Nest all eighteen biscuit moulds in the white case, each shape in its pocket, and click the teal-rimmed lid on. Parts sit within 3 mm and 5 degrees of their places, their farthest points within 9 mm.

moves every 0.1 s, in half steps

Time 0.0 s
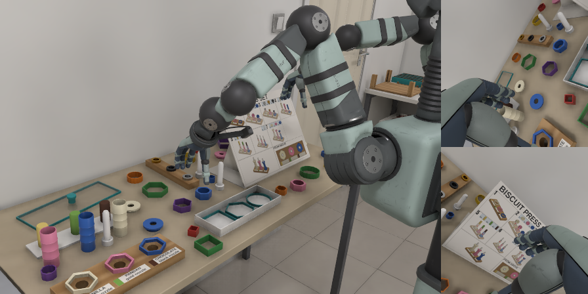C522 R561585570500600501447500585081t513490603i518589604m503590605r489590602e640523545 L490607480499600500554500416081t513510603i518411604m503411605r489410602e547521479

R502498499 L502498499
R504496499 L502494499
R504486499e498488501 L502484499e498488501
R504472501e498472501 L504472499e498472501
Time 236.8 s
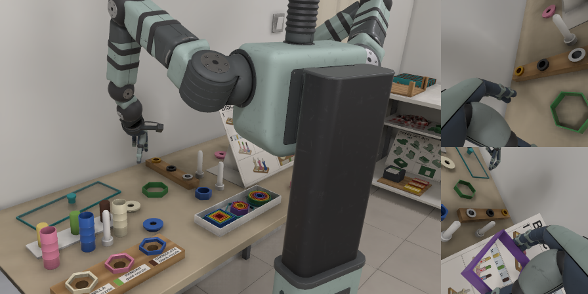C522 R536607590500600500404500527070t513500605i520583606m505582605r491536547e614511578 L443631558500600500502500400081t512509604i520413605m505412605r492466555e447518510

R468548421498460499500
R469548423500460500500
R469548423500462500500e445536533
R468546425500462500500
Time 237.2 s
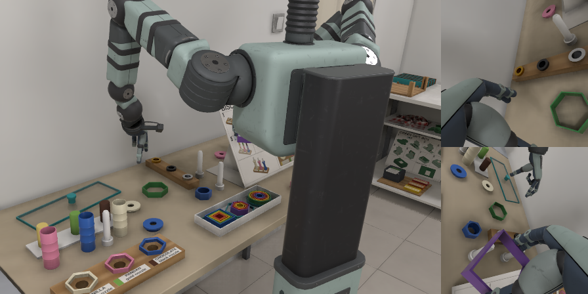C522 R529617575500600499400500499070t513500605i520583606m505582605r491536547e603517584 L443631558500600500502500400081t512509604i520413605m505412605r492466555e447518510

R468546425499462502500
R468546425499460502500
R468548425500460500500
R467548423500462500500
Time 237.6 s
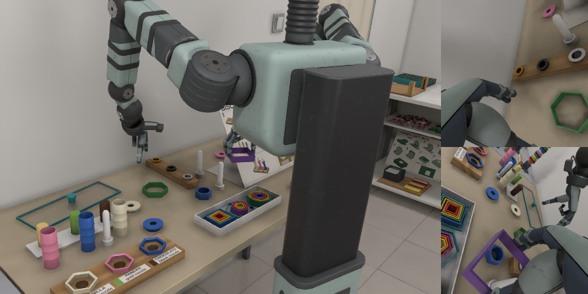C522 R522627559501600499405500470070t513500605i520583606m505582605r491536547e588524589 L443631558500600500502500400081t512509604i520413605m505412605r492466555e447518510

R466548420500462500500
R466550418498462499500
R465552416498462499500
R464556411500464500500
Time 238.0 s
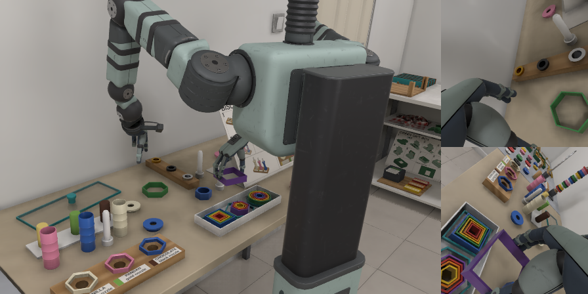C522 R515638542501600499416501445070t513500605i520583606m505582605r491536547e568534589 L443631558500600500502500400081t512509604i520413605m505412605r492466555e447518510

R464556410499466502500
R465552414499470502500
R467546423500476500500e430558469
R477538440500482500500e450548472
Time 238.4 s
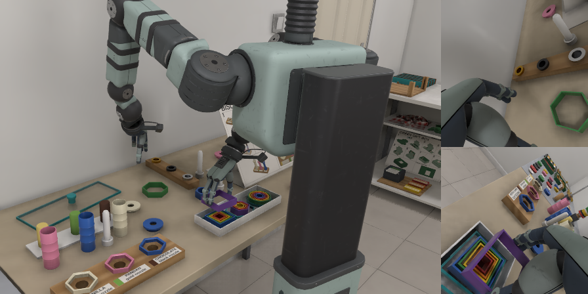C522 R507649525502600499429500429070t513500605i520583606m505582605r491536547e550547583 L443631558500600500502500400081t512509604i520413605m505412605r492466555e447518510

R484526458500490500500
R493512479
R500502494499498502500
hold
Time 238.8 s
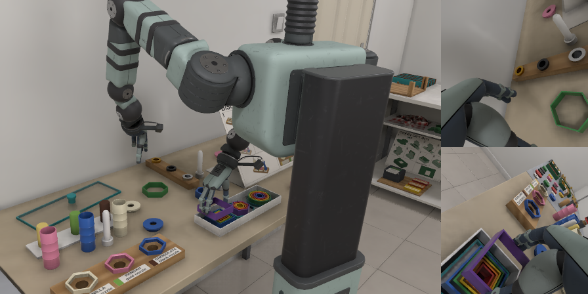C522 R505652521501600499432500427070t513500605i520583606m505582605r491536547e545551580 L443631558500600500502500400081t512509604i520413605m505412605r492466555e447518510

R504500501500500500500
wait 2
R502498499
R502498499
hold
R504498501
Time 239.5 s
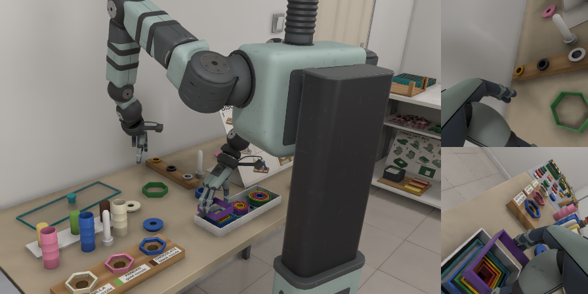C522 R506652521501600499432500427070t513500605i520583606m505582605r491536547e546551580 L443631558500600500502500400081t512509604i520413605m505412605r492466555e447518510

hold
hold
hold
R508504500502500501500
R515506504504500501500
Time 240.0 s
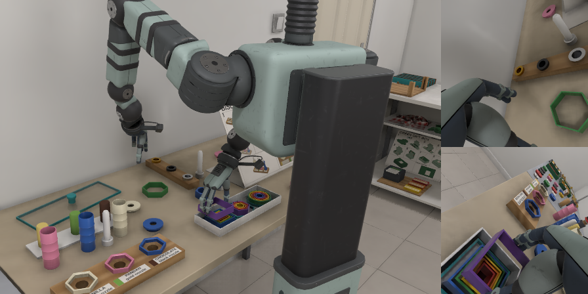C522 R506652522501600500432501427070t513500605i520583606m505582605r491536547e546551580 L443631558500600500502500400081t512509604i520413605m505412605r492466555e447518510

R519508505503500503500
R517508505503500503500
R512512501
R506518500
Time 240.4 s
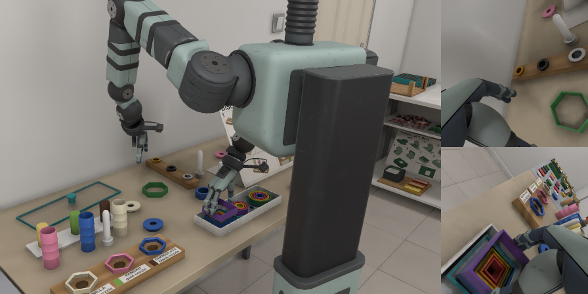C522 R509654523500600502432501427070t513500605i520583606m505582605r491536547e547552581 L443631558500600500502500400081t512509604i520413605m505412605r492466555e447518510

R502520499
R501516498
R501510498
R502508501
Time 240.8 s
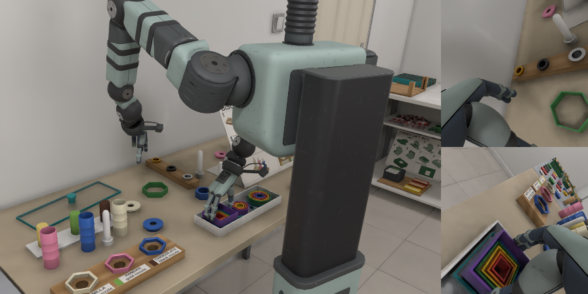C522 R509658523500600502432501427070t513500605i520583606m505582605r491536547e547555580 L443631558500600500502500400081t512509604i520413605m505412605r492466555e447518510

hold
hold
hold
R501500498
R501502498
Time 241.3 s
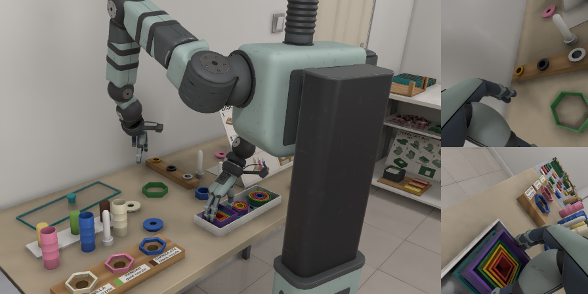C522 R509659523500600502432501427070t513500605i520583606m505582605r491536547e547556580 L443631558500600500502500400081t512509604i520413605m505412605r492466555e447518510

R501506496
R502510499
R502510499
R502506501
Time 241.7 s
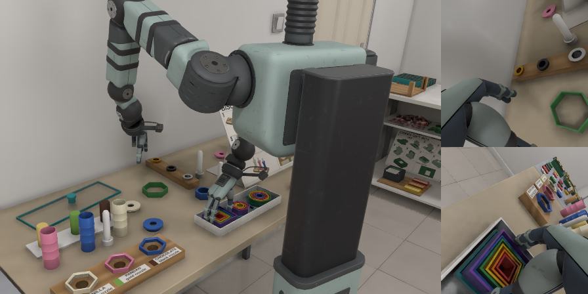C522 R509661522500600502432501427070t513500605i520583606m505582605r491536547e547558580 L443631558500600500502500400081t512509604i520413605m505412605r492466555e447518510

hold
hold
hold
Rt499502501i500499500m500499500
Ri500499500m500499500
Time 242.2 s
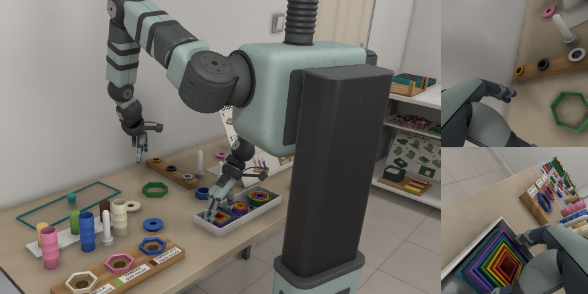C522 R509661523500600502432501427071t512499605i520583606m505583605r491536547e546558580 L443631558500600500502500400081t512509604i520413605m505412605r492466555e447518510

Rt499502501i500500501m500499500
Rt499502501
Ri500499500
Rt498500500m500499500
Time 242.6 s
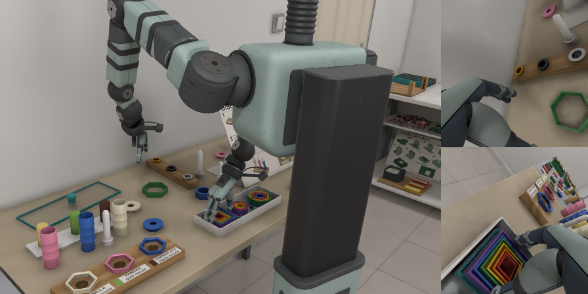C522 R509661523500600502432501427073t512498606i520584606m505583605r491536547e547558580 L443631558500600500502500400081t512509604i520413605m505412605r492466555e447518510

hold
hold
Rt499498499
Rt499497499
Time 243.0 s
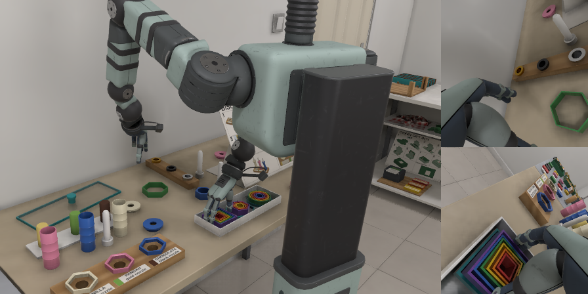C522 R509661523500600502432501427074t510497605i520583606m505583605r491536547e547558580 L443631558500600500502500400081t512509604i520413605m505412605r492466555e447518510

Rt499496499
Rt499498499
Rt499500500
R502494499t500501500
R502488499
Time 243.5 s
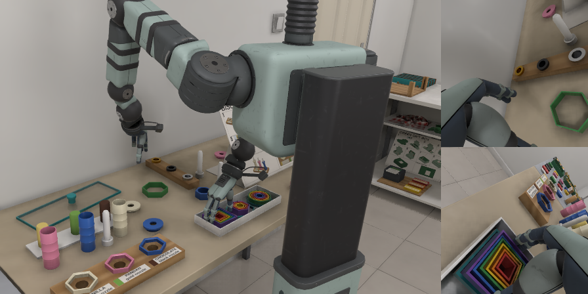C522 R509660522500600502432501427076t509495604i520583606m505582605r491536547e546558580 L443631558500600500502500400081t512509604i520413605m505412605r492466555e447518510

R502482499
R502476499
R502472499
R502474501t500499500
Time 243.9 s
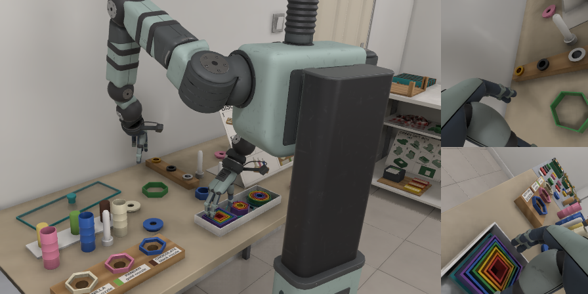C522 R509655523500600502432501427075t510495604i520583606m505582605r491536547e547554580 L443631558500600500502500400081t512509604i520413605m505412605r492466555e447518510

R502482499
Rt500499500
Rt500499500
hold
R505500503t503501500i500501500m500502500r500499506
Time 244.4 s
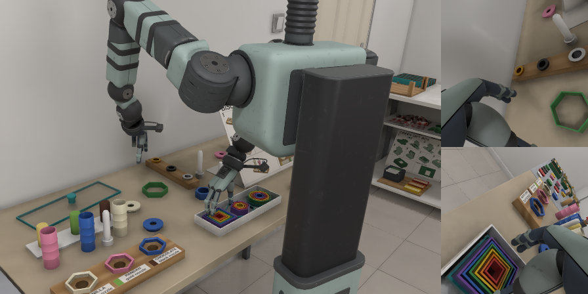C522 R509654523500600502432501427077t510493604i520583606m505582605r491536547e547552581 L443631558500600500502500400081t512509604i520413605m505412605r492466555e447518510

R519500522500506500500
R536500543500514500500e552498531
R555498565500522500500r500499504
R570500579500530500500
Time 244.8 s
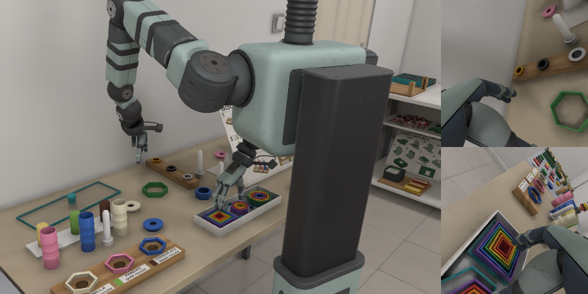C522 R517654533501600502424502435077t512495604i520584606m505584605r491534554e556551586 L443631558500600500502500400081t512509604i520413605m505412605r492466555e447518510

R572500586500534500500
R570500585500538500500
R565498580500538500500
R563498575500538500500
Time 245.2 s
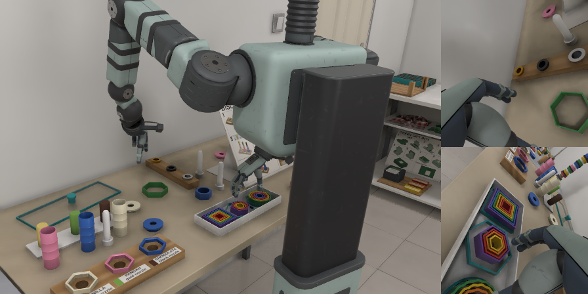C522 R532654550501600501409501458077t512495604i520584606m505584605r491534555e578549592 L443631558500600500502500400081t512509604i520413605m505412605r492466555e447518510

R560498570500538500500e598494504
R558500568500540500500
R556500567500540500500
R553500564502540501500
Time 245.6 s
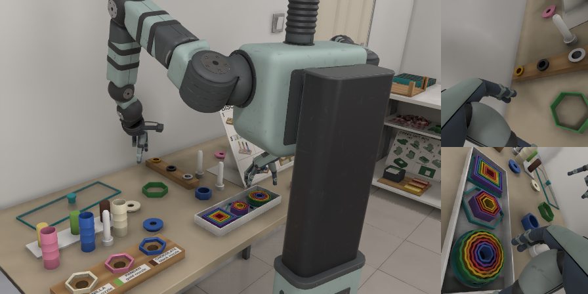C522 R544654565501600500401501486077t512495604i520584606m505584605r491534555e597547592 L444631558500600500502500400081t512509604i520413605m505412605r492466555e447518510

R552500562502538501500
R550498561500538500500
R550498559500538500500
R548498559500540500500
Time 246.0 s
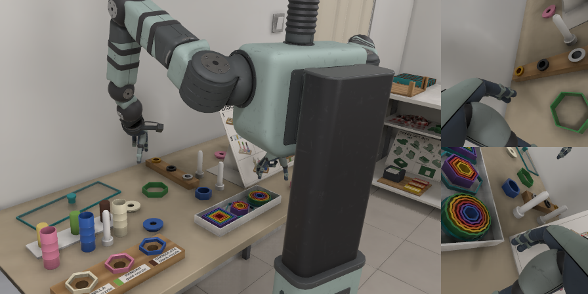C522 R554654578501600500401501514077t512495604i520584606m505584605r491534555e611546589 L443631558500600500502500400081t512509604i520413605m505412605r492466555e447518510

R548498559500540500500
R548498559500538500500
R547498556500538500500e545498479
R547500554500540500500
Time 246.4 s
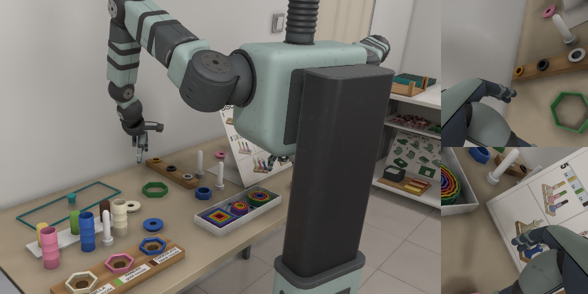C522 R563654589501600500408501538077t512495604i520584606m505584605r491534555e622545585 L444631558500600500502500400081t512509604i520413605m505412605r492466555e447518510

R547498556502540501500
R547498556500538500500
R547498556500538500500
R547498556500538500500
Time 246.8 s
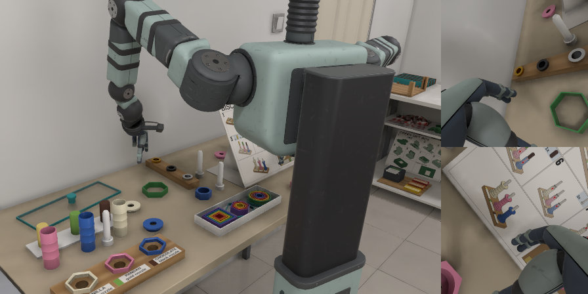C522 R574654602500600499425501566077t512495604i520584606m505584605r491534555e628545581 L444631558500600500502500400081t512509604i520413605m505412605r492466555e447518510

R549498557500540500500
R548496559502540501500
R550498559501538498500e510504492
R550498559501538498500
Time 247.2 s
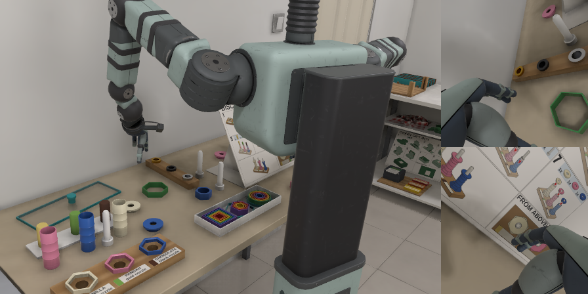C522 R585654615500600499446501584077t512495604i520584606m505584605r491534555e632545579 L444631558500600500502500400081t512509604i520413605m505412605r492466555e447518510

R550496561500540500500
R552496562500540500500
R553498564500538500500
R554498567502538501500
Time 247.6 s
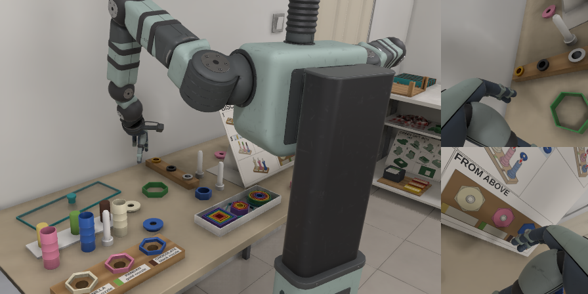C522 R596654629500600499473501596077t512495604i520584606m505584605r491534555e631545579 L444631558500600500502500400081t512509604i520413605m505412605r492466555e447518510

R558498570502538501500
R561496573500538500500
R564496577500538500500
R565498580500538500500
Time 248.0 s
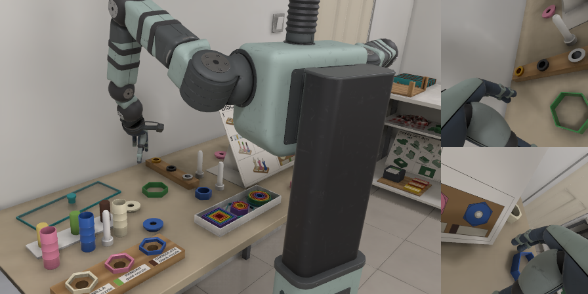C522 R609654645499600500500500600077t512495604i520584606m505584605r491534555e627547582 L444631558500600500502500400081t512509604i520413605m505412605r492466555e447518510

R564498577500534500500
R559498572501528498500
R547498556501520498500
R531496537502514501500
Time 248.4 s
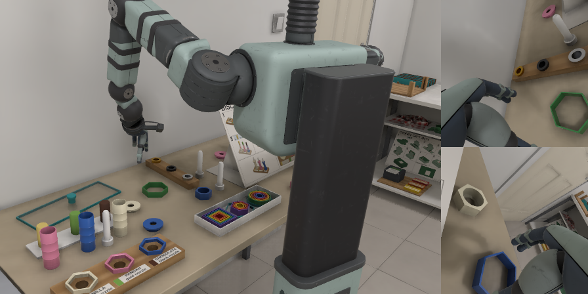C522 R621654660500600499519501598077t512495604i520584606m505584605r491534555e619553586 L444631558500600500502500400081t512509604i520413605m505412605r492466555e447518510

R516496517
hold
R501496498501500498500
hold
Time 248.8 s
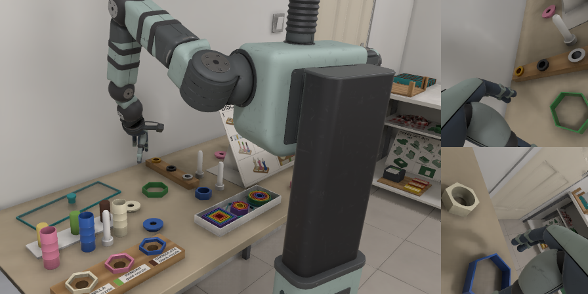C522 R622654661500600500521500598077t512495604i520584606m505584605r491534555e617555586 L444631558500600500502500400081t512509604i520413605m505412605r492466555e447518510

R499496498
R499500496t500501500m500499500
R505512489
R510526486500502500500
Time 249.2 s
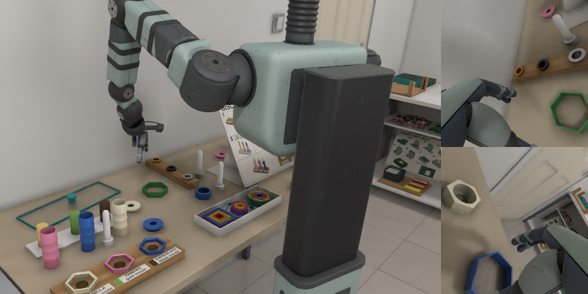C522 R623656660500600500521500598076t512495604i520584606m505583605r491534555e617556586 L444631558500600500502500400081t512509604i520413605m505412605r492466555e447518510

R509532488
R502530494
R499524496
R497516497
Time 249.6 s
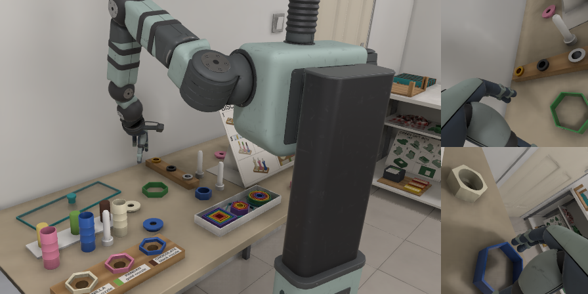C522 R624662660500600500521500598076t512496604i520584606m505583605r491534555e615561586 L444631558500600500502500400081t512509604i520413605m505412605r492466555e447518510

hold
hold
hold
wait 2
R497496495
